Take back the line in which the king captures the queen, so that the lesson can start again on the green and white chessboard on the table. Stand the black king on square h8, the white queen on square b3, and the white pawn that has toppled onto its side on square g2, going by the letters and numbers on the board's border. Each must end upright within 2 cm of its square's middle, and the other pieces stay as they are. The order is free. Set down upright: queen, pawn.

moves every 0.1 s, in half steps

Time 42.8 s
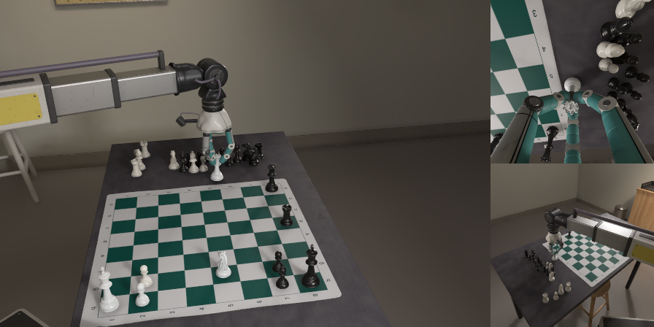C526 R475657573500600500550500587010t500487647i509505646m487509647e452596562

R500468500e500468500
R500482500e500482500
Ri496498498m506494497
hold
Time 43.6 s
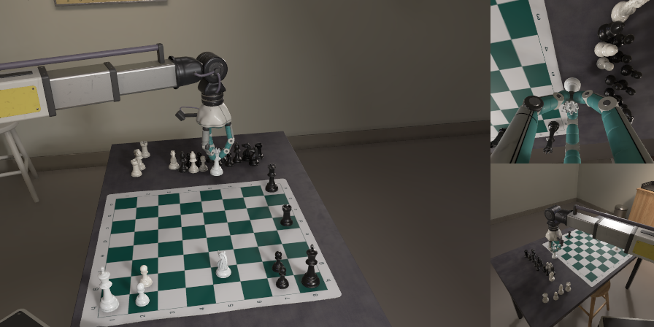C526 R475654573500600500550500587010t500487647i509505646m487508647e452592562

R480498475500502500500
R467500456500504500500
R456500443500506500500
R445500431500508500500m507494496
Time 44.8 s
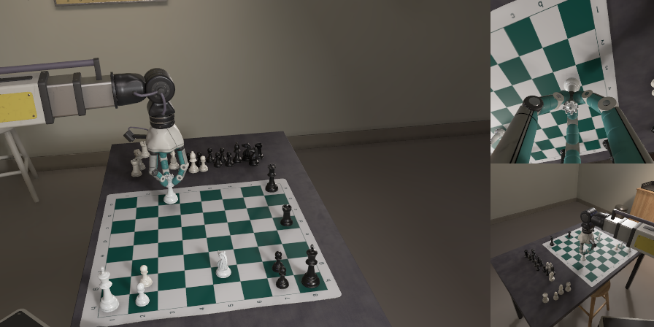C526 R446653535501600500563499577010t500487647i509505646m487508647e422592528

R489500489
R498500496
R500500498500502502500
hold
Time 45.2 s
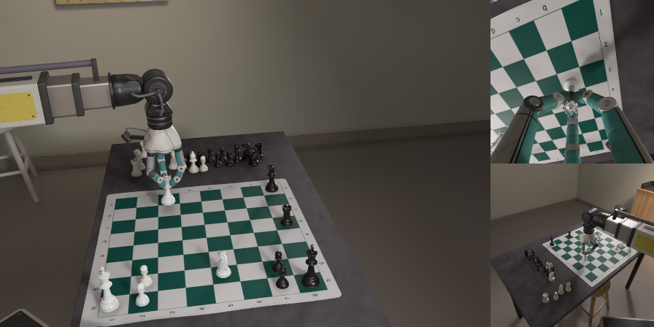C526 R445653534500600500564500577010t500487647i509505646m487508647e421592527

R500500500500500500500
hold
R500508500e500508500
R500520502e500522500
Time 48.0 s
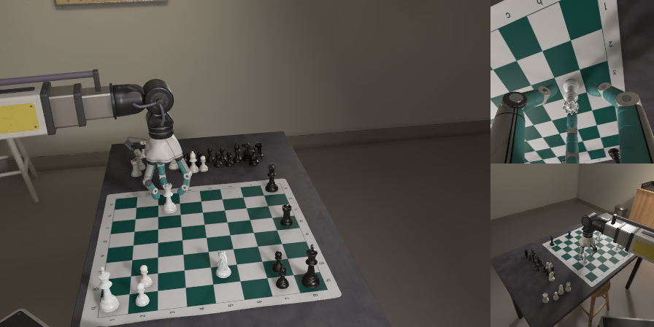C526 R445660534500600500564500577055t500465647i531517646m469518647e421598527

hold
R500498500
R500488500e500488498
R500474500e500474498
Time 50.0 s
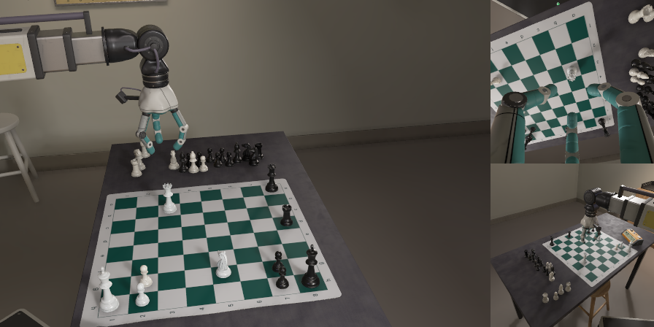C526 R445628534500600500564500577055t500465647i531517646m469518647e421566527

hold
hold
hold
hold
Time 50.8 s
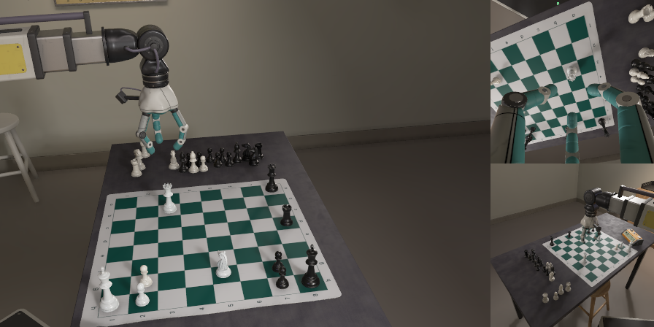C526 R445628534500600500564500577055t500465647i531517646m469518647e421566527

hold
hold
hold
hold
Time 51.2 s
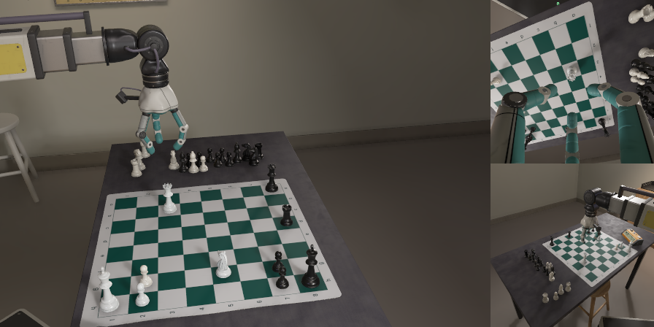C526 R445628534500600500564500577055t500465647i531517646m469518647e421566527

done
